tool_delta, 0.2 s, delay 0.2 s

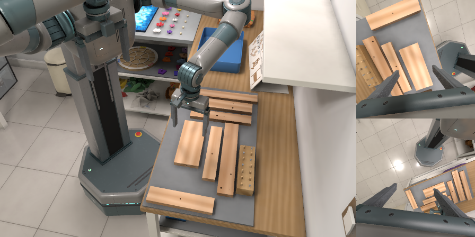R -220 550 781, 0 100 0, 68 0 73, 128. L 37 876 824, 0 100 0, -91 0 41, 114. Base. Camera 1818, -1 71 71, 100 1 0

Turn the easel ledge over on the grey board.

R500500500 L516494556499500475500 B500500500
